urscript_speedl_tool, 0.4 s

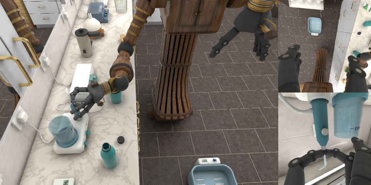R -297 644 505, -90 2 -45, 45 0 -90, 0, tips 0 -10 129, 23 78 145, 0 6 132, -23 78 145. L 309 375 488, 0 100 0, -100 0 -4, 126, tips 0 76 145, 23 -74 147, 0 -74 147, -23 -74 147. Camera 1699, 0 76 65, 100 0 0

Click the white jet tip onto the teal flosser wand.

speedl(in_tool([-0.001, 0.003, -0.003, 0.00, 0.00, 0.00]), a=5) # right
rq_move(255) # right
set_thumb([0.000, 0.000, 0.000]) # right
set_index([0.000, 0.000, 0.000]) # right
set_middle([0.000, 0.000, 0.000]) # right
set_ring([0.000, 0.000, 0.000]) # right
speedl(in_tool([-0.001, -0.003, 0.000, 0.00, 0.00, 0.00]), a=5) # left
rq_move(0) # left
set_thumb([0.000, 0.000, 0.000]) # left
set_index([0.000, 0.000, 0.000]) # left
set_middle([0.000, 0.000, 0.000]) # left
set_ring([0.000, 0.000, 0.000]) # left
